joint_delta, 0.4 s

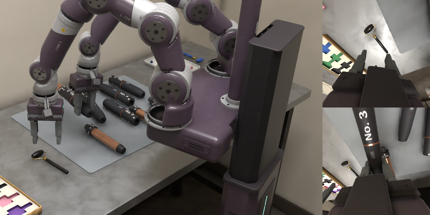R joints -40 47 -1 100 6 30 61, 400 114 953, 3 9 -100, -42 -90 -9, 34. L joints 21 15 39 99 0 27 -78, 381 315 955, -1 -1 -100, -83 -55 1, 56. Torso joints 764. Base. Camera -497 1322 1814, 40 -78 -49, -87 -49 7

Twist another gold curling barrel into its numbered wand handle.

R523610465336445620710466 L502501501499493497493500 B500500500
